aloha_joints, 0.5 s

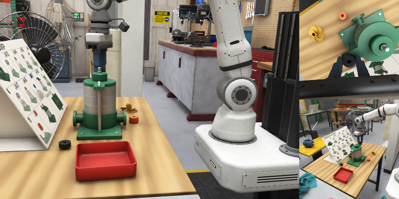R joints 9 9 103 0 67 -166, 533 -72 176, 0 0 -100, 39 92 0, 30. Torso joints 370. Camera 516 869 319, -16 -96 -25, -99 15 3
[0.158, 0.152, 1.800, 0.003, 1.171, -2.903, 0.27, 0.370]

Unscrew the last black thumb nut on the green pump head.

[0.158, 0.152, 1.801, 0.003, 1.171, -2.879, 0.41, 0.370]
